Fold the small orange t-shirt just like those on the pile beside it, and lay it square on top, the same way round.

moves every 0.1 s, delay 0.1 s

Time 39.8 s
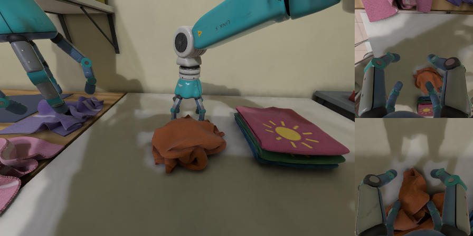C531 R512557348500600500564500423086t500450623i550500623m500550623r450500623e552482291 L456521301508600504436502577073t500543623i544500624m500457623r456500624e390433284 E505531

R500504500
R500504500
R499504499
R500504499
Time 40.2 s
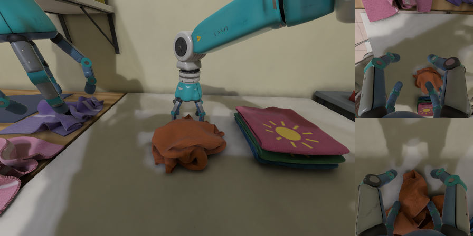C531 R512559348500600500564500423086t500450623i550500623m500550623r450500623e550484290 L456521301508600504436502577073t500543623i544500624m500457623r456500624e390433284 E505531

R500504499
R500504499
R500505499
R500506499
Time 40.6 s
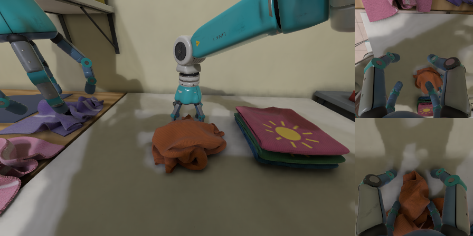C531 R512561348500600500564500423086t500450623i550500623m500550623r450500623e549486290 L456521301508600504436502577073t500543623i544500624m500457623r456500624e390433284 E505531

R500498499
hold
hold
R499499499
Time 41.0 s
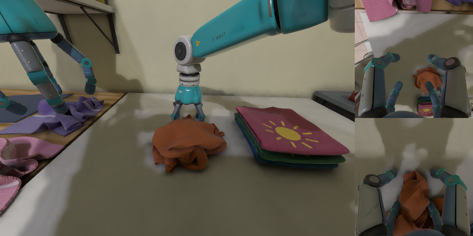C531 R512561348500600500564500423086t500450623i550500623m500550623r450500623e549486290 L456521301508600504436502577073t500543623i544500624m500457623r456500624e390433284 E505531

hold
hold
Rm500499501
Rt500504500i495500500m500495500r505500500
hold
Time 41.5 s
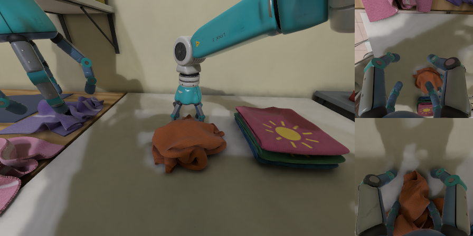C531 R512561348500600500564500423086t500450623i550500623m500550623r450500623e549486290 L456521301508600504436502577073t500543623i544500624m500457623r456500624e390433284 E505531

Rt500504500i495500500
Rt500505500i495500500m500495500r505500500
Rt500505500i495500500m500495500r505500500
Rt500505500i495500500m500495500r505500500
Rt500505500i495500500m500495500r505500500
